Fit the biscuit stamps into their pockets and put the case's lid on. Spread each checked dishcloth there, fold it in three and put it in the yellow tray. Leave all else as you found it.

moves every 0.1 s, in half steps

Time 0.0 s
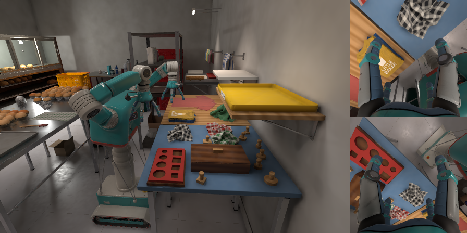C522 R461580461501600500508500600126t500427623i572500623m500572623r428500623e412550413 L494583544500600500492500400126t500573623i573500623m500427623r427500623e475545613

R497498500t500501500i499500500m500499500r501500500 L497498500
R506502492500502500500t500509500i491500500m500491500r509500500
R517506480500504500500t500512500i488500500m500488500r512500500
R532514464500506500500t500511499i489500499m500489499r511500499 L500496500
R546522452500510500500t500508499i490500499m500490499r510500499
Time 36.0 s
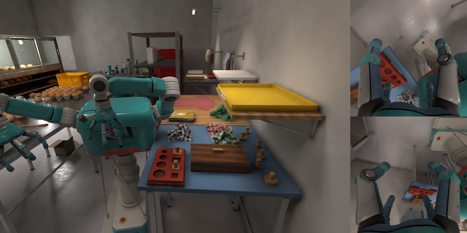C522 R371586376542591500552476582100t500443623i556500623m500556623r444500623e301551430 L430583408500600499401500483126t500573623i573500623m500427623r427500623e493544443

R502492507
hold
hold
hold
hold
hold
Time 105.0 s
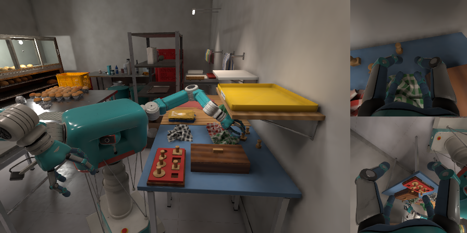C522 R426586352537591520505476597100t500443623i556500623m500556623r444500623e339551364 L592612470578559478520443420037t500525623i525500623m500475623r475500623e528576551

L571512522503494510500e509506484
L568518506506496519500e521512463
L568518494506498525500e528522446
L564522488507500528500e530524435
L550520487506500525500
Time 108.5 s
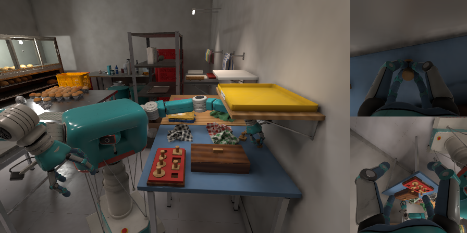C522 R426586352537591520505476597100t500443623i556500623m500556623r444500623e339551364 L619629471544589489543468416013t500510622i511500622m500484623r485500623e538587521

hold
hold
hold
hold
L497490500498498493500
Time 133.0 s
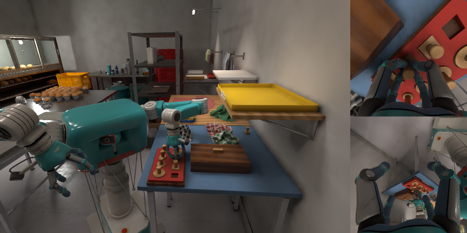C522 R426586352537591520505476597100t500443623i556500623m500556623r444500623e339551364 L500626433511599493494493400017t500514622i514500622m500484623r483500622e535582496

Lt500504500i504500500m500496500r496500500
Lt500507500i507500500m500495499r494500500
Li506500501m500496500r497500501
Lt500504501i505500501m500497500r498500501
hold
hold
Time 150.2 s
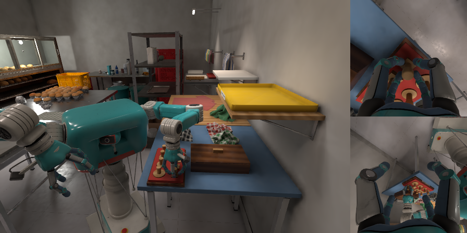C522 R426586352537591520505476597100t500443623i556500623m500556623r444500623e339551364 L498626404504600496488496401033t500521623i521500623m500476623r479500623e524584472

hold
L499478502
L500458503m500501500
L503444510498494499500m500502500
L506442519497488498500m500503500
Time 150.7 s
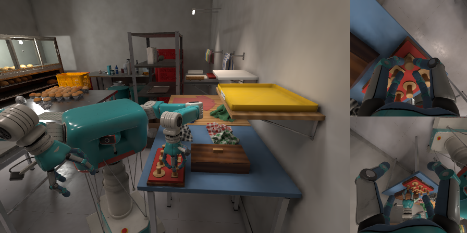C522 R426586352537591520505476597100t500443623i556500623m500556623r444500623e339551364 L498617406505600495491495400032t500521623i521500623m500476623r479500623e524580473

L506450525496482495500m500503500
L507464528496474492500
L510470530494470491500e507466528
L512472534493470492500e509462537
L511472536493470492500e507468533
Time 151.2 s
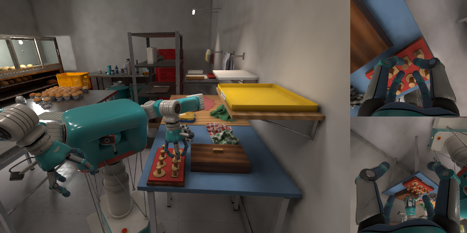C522 R426586352537591520505476597100t500443623i556500623m500556623r444500623e339551364 L501608414513599492516490402030t500521623i521500623m500479623r479500623e526571480

L511472536493470492500
L511472536496472492500
L509472534496472492500e501470528
L507476528495476494500e499470527
L506482519496482495500e499476522
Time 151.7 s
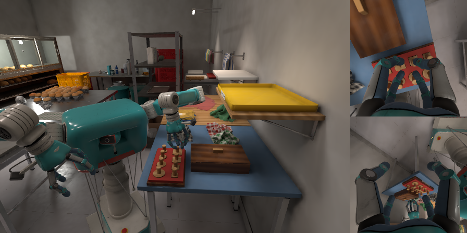C522 R426586352537591520505476597100t500443623i556500623m500556623r444500623e339551364 L504602422522597491539483410030t500521623i521500623m500479623r479500623e527564488

L504490511e499486512
hold
L499498502500500500500
L499498502
L500498503t500505500i505500500m500496500r495500500
L516500509500496497500t500511500i511500500m500490500r489500500
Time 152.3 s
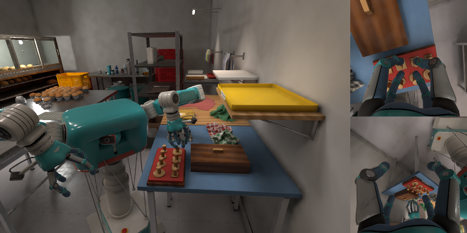C522 R426586352537591520505476597100t500443623i556500623m500556623r444500623e339551364 L505602423523597492541483411034t500524623i523500623m500477623r477500623e527562490

L536504515499492494500t500509500
L557508523498490493500m500493500
L574510528497486490500
L580510530498484489500
L581512532498484489500
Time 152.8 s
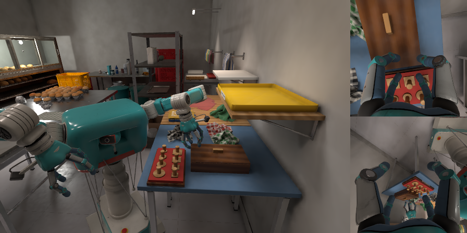C522 R426586352537591520505476597100t500443623i556500623m500556623r444500623e339551364 L524605430532595494551478417050t500531623i532500623m500468623r468500623e531565499

L580514530497484490500
L579516528497486490500
L582522524499488494500
L577526521500490500500
L562524517500492503500
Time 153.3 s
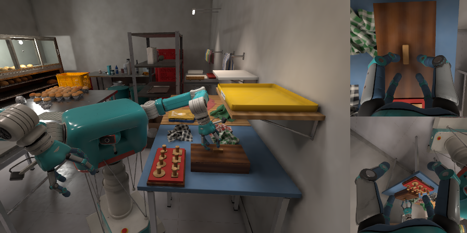C522 R426586352537591520505476597100t500443623i556500623m500556623r444500623e339551364 L546611436536593497559475424050t500531623i532500623m500468623r468500623e534569509

L544516511499494502500
L522506507
hold
hold
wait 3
L498496499
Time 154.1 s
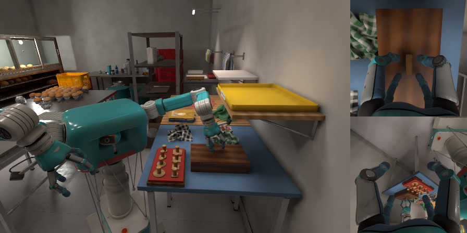C522 R426586352537591520505476597100t500443623i556500623m500556623r444500623e339551364 L550613437536593497561475425050t500531623i532500623m500468623r468500623e535571511

L498496499
L497496500
hold
hold
hold
L500500500t500499500i497500499m500503499r501500500
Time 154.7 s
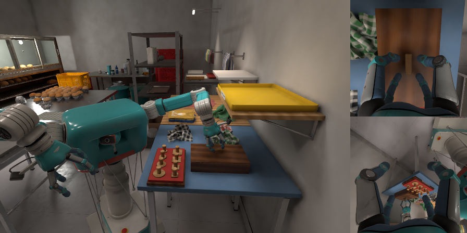C522 R426586352537591520505476597100t500443623i556500623m500556623r444500623e339551364 L550613437536593497561474425050t500531623i532500623m500468623r468500623e535571510

L502504501500500503500t500494498i491500497m500509497r508500498
L503506502t500499500i498500500m500502500r502500500
L503508502500500503500t500495499i492500498m500508498r508500498
L502508501502500504500t500501501i502500501m500498501r499500501
L502508501501500506500t500497499i495500499m500505499r505500499e500500500
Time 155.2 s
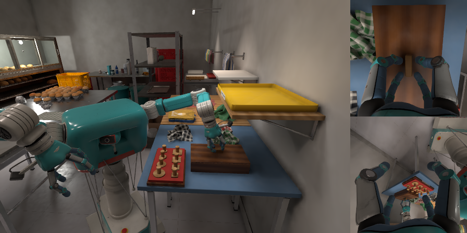C522 R426586352537591520505476597100t500443623i556500623m500556623r444500623e339551364 L551616437532595498561477424040t500527622i526500622m500475622r474500622e535572510

L502508501t500502501i504500501m500496501r497500501e500500500
L503506502500500503500i503500501
L502508501500500503500m500496501r497500501
L500508500500500503500m500498501
L499508502499500504500
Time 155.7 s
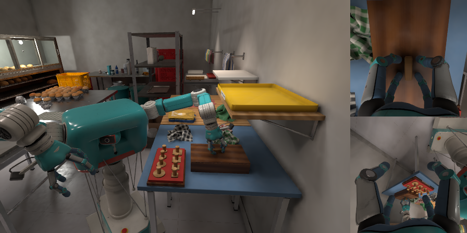C522 R426586352537591520505476597100t500443623i556500623m500556623r444500623e339551364 L551618437529596498562479424044t500529623i528500623m500472623r472500623e535573510

L500508503499500504500
L502508501500500503500
L500496500501500498500r499500501
Lr498500501
Lr498500501
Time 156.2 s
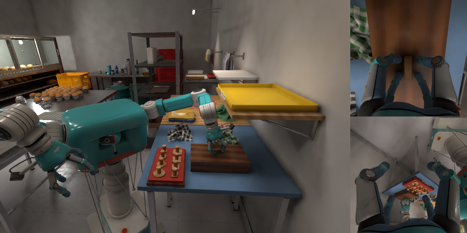C522 R426586352537591520505476597100t500443623i556500623m500556623r444500623e339551364 L552618437529596498562480424044t500529623i528500623m500472623r472500623e535573510

hold
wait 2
Lt500495500i496500500m500505500r504500500
hold
Lt500495500i496500500m500505500r505500500
L499498502t500495500i496500500m500505500r505500500
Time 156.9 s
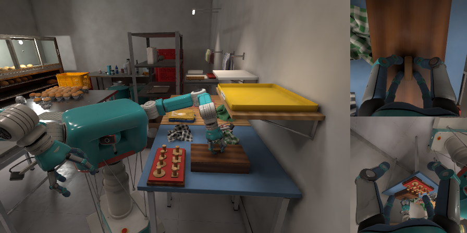C522 R426586352537591520505476597100t500443623i556500623m500556623r444500623e339551364 L552618437529596498562480424034t500523623i524500623m500476623r476500623e535573510

Lt500495500i496500500m500505500r505500500
Lt500495500i496500500m500505500r505500500
Lt500495500i495500500m500505500r505500500
Lt500499500m500503500r505500500
Lt500501500i498500500m500500499r501500500
Lt500489495i486500493m500516492r514500493
Lt500478488i473500483m500529482r528500482
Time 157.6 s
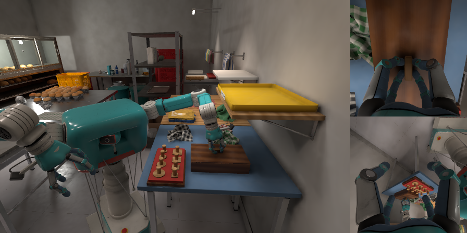C522 R426586352537591520505476597100t500443623i556500623m500556623r444500623e339551364 L552619437529596498562480424023t500518623i519500623m500482623r482500623e535573510

Lt500473482i465500474m500536473r536500472
L499496502i467500475r534500473
Lr534500474
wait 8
L499492502
L496488502
L494482501
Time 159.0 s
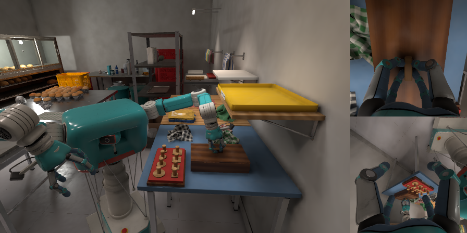C522 R426586352537591520505476597100t500443623i556500623m500556623r444500623e339551364 L551618437529596498562480424019t500515622i517500622m500483622r484500622e535573510

L493478502
L493476502
L496474502
L496478502
L494484501
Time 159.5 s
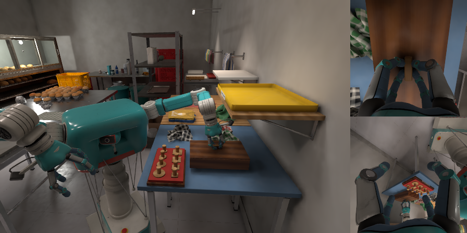C522 R426586352537591520505476597100t500443623i556500623m500556623r444500623e339551364 L550613437529596498562480424019t500515622i517500622m500483622r484500622e535571510

L497490500
hold
hold
hold
L492484501
L486472502500502500500
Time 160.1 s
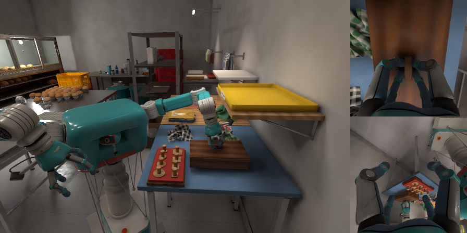C522 R427586352537591520505476597100t500443623i556500623m500556623r444500623e339551364 L550612437529596498562480424019t500515622i517500622m500483622r484500622e535570509

L479458501500506500500
L476450502500508500500
L473454499500512500500
L468464499500516500500
L468478499500520500500
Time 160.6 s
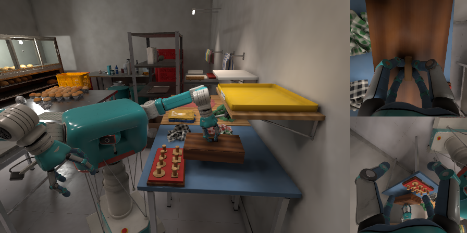C522 R426586352537591520505476597100t500443623i556500623m500556623r444500623e339551364 L543602436528596496555480419019t500515622i517500622m500483622r484500622e533567509

L470486500500524500500
L470490497500526500500
L468494496500528500500
L468496496500528500500t500476484r534500473
L468494499499526502500
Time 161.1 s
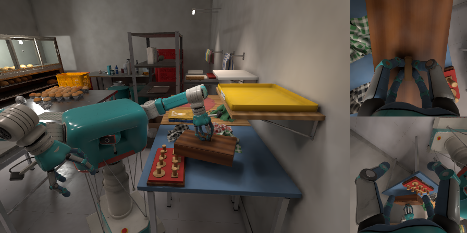C522 R426586352537591520505476597100t500443623i556500623m500556623r444500623e339551364 L535600435527596489533480408019t500515622i517500622m500483622r484500622e533566510

L468494499499528502500
L468494499500528500500
L468494496500526500500
L468494496500526500500
L468494499500528500500e498494503
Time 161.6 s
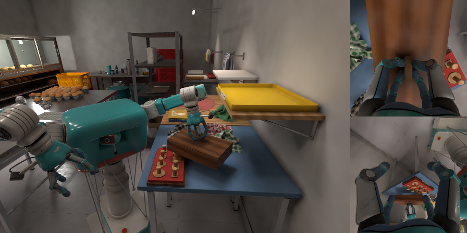C522 R426586352537591520505476597100t500443623i556500623m500556623r444500623e339551364 L527600434523596483508480402019t500515622i517500622m500483622r484500622e533566511

L468494499500528500500
L470494497500526500500
L468494496499526502500
L468494496499528502500
L467494497500528500500
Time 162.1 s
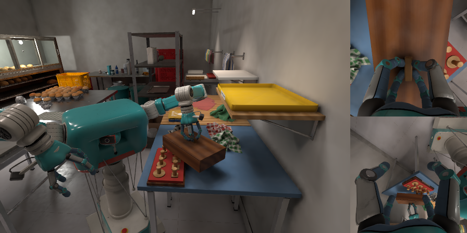C522 R426586352537591520505476597100t500443623i556500623m500556623r444500623e339551364 L518600433517596477483480404019t500515622i517500622m500483622r484500622e533566511

L466496499500526500500
L464496498500526500500
L461496498500528500500
L460496497500528500500
L461496498499526502500
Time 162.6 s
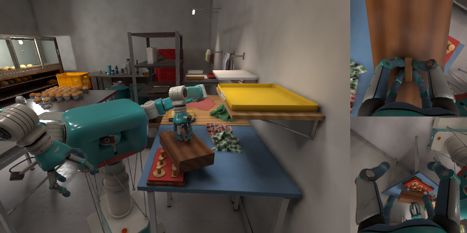C522 R426586352537591520505476597100t500443623i556500623m500556623r444500623e339551364 L508600431511596474458480411019t500515622i517500622m500483622r484500622e533566509

L461496498499526502500
L460496497500528500500
L460496497500528500500
L461496498500526500500
L463496499500526500500e497496488
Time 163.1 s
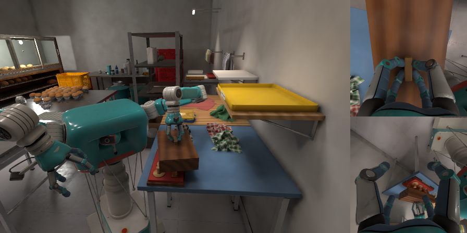C522 R426586352537591520505476597100t500443623i556500623m500556623r444500623e339551364 L497600430504596472437480425019t500515622i517500622m500483622r484500622e533567505

L464496498500528500500e499496492
L468498499499526502500
L477504500500516500500
L484508501500506500500
L490504500i467499475r534499472
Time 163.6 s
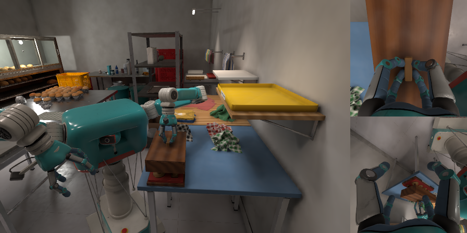C522 R426586352537591520505476597100t500443623i556500623m500556623r444500623e339551364 L490602430498596471425480437019t500515622i517500622m500483622r484500622e532567502

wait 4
L500496503
hold
hold
hold
L499498502
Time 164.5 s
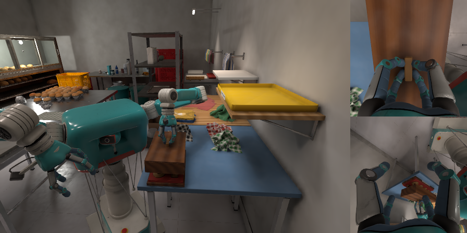C522 R426586352537591520505476597100t500443623i556500623m500556623r444500623e339551364 L490602430498596471425480437019t500515622i517500622m500483622r484500622e532567502

L499502502
L499506502
L499506502
L498506503
L498508503
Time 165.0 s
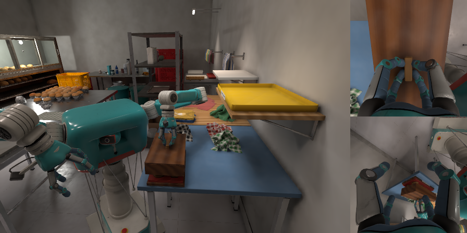C522 R426586352537591520505476597100t500443623i556500623m500556623r444500623e339551364 L490605430498596471425480437019t500515622i517500622m500483622r484500622e533568502

L499508502
L499506502i467499475m499535474r535499472
L499506502498502499500
L499506502
L499506502
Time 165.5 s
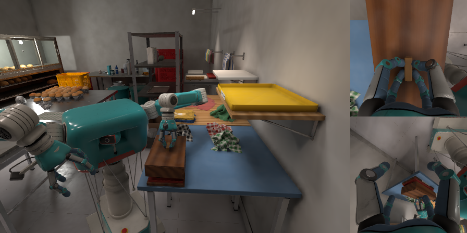C522 R426586352537591520505476597100t500443623i556500623m500556623r444500623e339551364 L490608430498596471424480438019t500515622i517500622m500483622r484500622e533570502

L498506503i467499475m499534474r535499472
L498506503i467499475m499534474r535499472
L499506502t500477485i467499475m499535474r535499472
L499508502501500498500i467499475m499535474r535499472
L499504502i467499475m499534474r535499472
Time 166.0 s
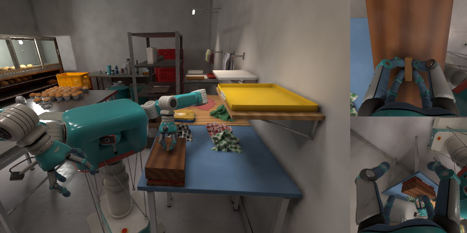C522 R426586352537591520505476597100t500443623i556500623m500556623r444500623e339551364 L490611430499596471424481438019t500515622i517500622m500483622r484500622e534571502

Li467499475m499534474r535499472
L499496502i467499475m499534474r535499472
Li467499475m499534474r535499472
Li467499475m499534474r535499472
Li467499475m499534474r535499472
L500496500i467499475m499534474r535499472
L498496499500498500500i467499475m499534474r535499472
L500498497i467499475m499534474r535499472
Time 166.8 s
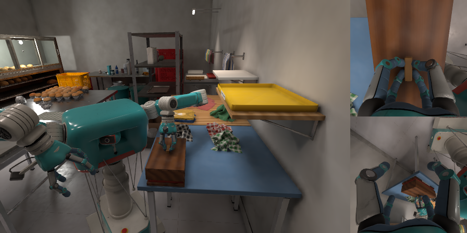C522 R426586352537591520505476597100t500443623i556500623m500556623r444500623e339551364 L490611429499596472425481437019t500515622i517500622m500483622r484500622e534571502

L500498497500500497500i467499475m499534474r535499472
L498500499500500497500i467498475m499534474r535499472
L497500500i467498475m499534474r535499471
L499500502i467498475m499534474r535499471
L499502502i467498475m499534474r535499471
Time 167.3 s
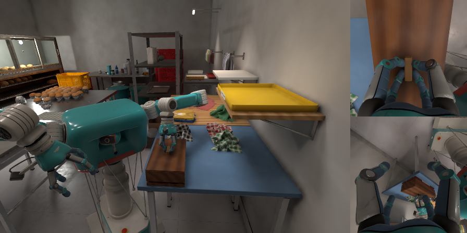C522 R426586352537591520505476597100t500443623i556500623m500556623r444500623e339551364 L490613429500596472424482437019t500515622i517500622m500483622r484500622e534571501

L499502502i467498475m499534474r535499471
L499502502i467498475m499534474r535498471
L499502502i467498475m499534474r535498471
L498502503i467498475m499534474r535498471
L498500503i467498475m499534474r535498471
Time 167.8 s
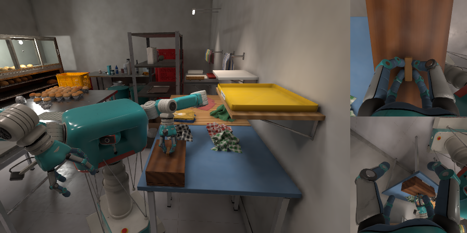C522 R426586352537591520505476597100t500443623i556500623m500556623r444500623e339551364 L490615429500596472424481437019t500515622i517500622m500483622r484500622e534572501

L499500502i467498475m499534474r535498471
L499502502i467498475m499534474r535498471
L499502502i467498475m499534474r535498471
L499504502i467498475m499534474r535498471
L499496502i467498475m499534475r535498472
Li467498475m499534475r535498472
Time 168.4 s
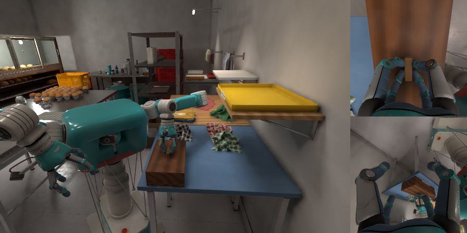C522 R426586352537591520505476597100t500443623i556500623m500556623r444500623e339551364 L490615429500596472424482437019t500515622i517500622m500483622r484500622e534573501

Li467498475m499534474r535498471
Li467498475m499534474r535498471
Li467498475m499534474r535498471
Li467498475m499534474r535498471
Li467498475m499534474r535498471
L499500502i467498475m499534474r535498471
L499504502i467498475m499534474r535498471
L499506502i467498475m499534474r535498471
L500508503i467498475m499534475r535498471
Li467498475m499534475r535498471
Li467498475m499534475r535498471
L500510503i467498475m499534475r535498471
Li467498475m499534475r535498471
Li467498475m499534475r535498471
L500508500i467498475m499534475r535498471
Li467498475m499534475r535498471
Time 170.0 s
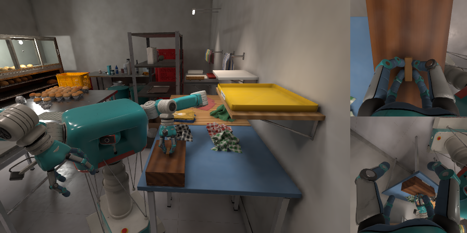C522 R426586352537591520505476597100t500443623i556500623m500556623r444500623e339551364 L490615429500596471424481437019t500515622i517500622m500483622r484500622e534573501

Li467498475m499534475r535498471
L500508503i467498475m499534475r535498471
Li467498475m499534475r535498471
Li467498475m499534475r535498471
Li467498475m499534475r535498471
L500496500500500500500i467498475m499534475r535498471
Li467498475m499534475r535498471
Li467498475m499534475r535498471
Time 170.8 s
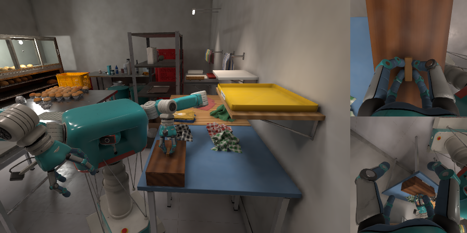C522 R426586352537591520505476597100t500443623i556500623m500556623r444500623e339551364 L490615429501596471424482437019t500515622i517500622m500483622r484500622e534573500

Li467498475m499534475r535498471
Li467498475m499534475r535498471
L499498502t500486492i479499488m499521488r522499486
Lt500499499i498500499m500502499r502500499
Lt500501500i501500500m500499500r499500500
Lt500502500i502500500m500498500r497500500
Lt500503500i503500500m500497500r497500500
Lt500507500i507500500m500493500r493500500
Lt500516500i516500500m500484500r484500500
Li513500500m500483499r484500500
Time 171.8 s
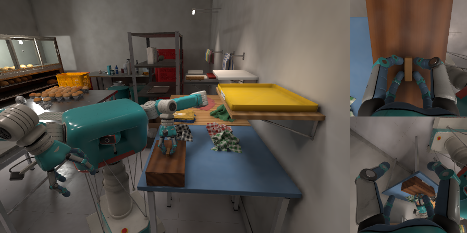C522 R426586352537591520505476597100t500443623i556500623m500556623r444500623e339551364 L490615429500596471424481437038t500526623i526500623m500475623r476500622e534573501

Lt500508501i508500501m500484500r485500501
Lt500502500m500488500r488500501
Lr490500501
Lm500494501
Li499500500m500496501r492500502
Lm500498501r493500502
Lm500499501
